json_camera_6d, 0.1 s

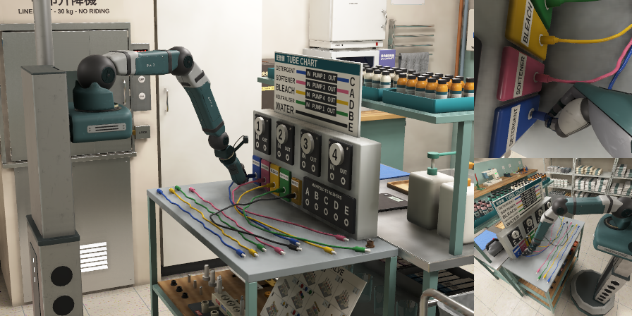R 35 73 2648, 33 17 93, 18 96 -23, 0, tips 12 41 123, 16 53 126, 7 44 64. Camera 707, 0 -98 -22
{"arm": {"position": [0.035, 0.073, 2.648], "rotation": [0.928, -0.243, -0.283, 0.179, 0.956, -0.234], "gripper": 0.000, "thumb": [0.012, 0.041, 0.123], "index": [0.016, 0.053, 0.126], "middle": [0.007, 0.044, 0.064]}}

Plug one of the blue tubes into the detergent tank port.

{"arm": {"position": [0.050, 0.064, 2.654], "rotation": [0.923, -0.249, -0.294, 0.187, 0.957, -0.224], "gripper": 0.001, "thumb": [0.019, 0.071, 0.107], "index": [0.024, 0.018, 0.105], "middle": [0.007, 0.045, 0.063]}}
